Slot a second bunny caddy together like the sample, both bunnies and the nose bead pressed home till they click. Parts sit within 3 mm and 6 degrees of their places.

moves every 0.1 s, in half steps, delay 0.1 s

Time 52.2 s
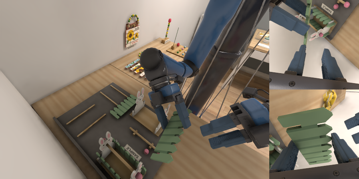C545 R537594301536559428553424464072e573596386 L550582287429570498565564459035e646571338

hold
B500500497
B499499489
B498498477
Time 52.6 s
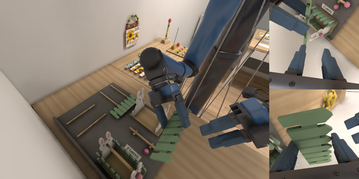C545 R536594302535559427553424463072e573596387 L548582288429570499564565458035e645571338

B497498464
B496497452
B495497442
B495496435
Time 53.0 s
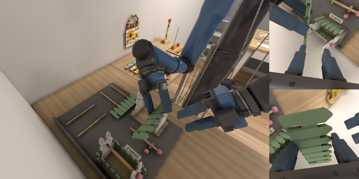C545 R521594320524559423547424456072e569596398 L532582304429570509558564450035e634571340

B495496430
B494496427
B494496426
B494496427
